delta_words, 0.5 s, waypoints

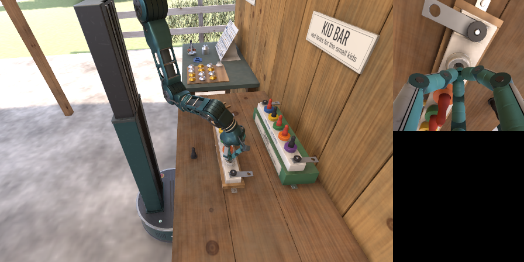R 114 650 611, 0 100 0, -100 0 8, 7, tips 0 -10 152, 12 7 152, -10 6 152. Base. Camera 747, -3 64 77, 100 5 0

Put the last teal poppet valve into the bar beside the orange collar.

R right 1 down 19 away 1 close 7t500506497i492495495m509495495 B500500500
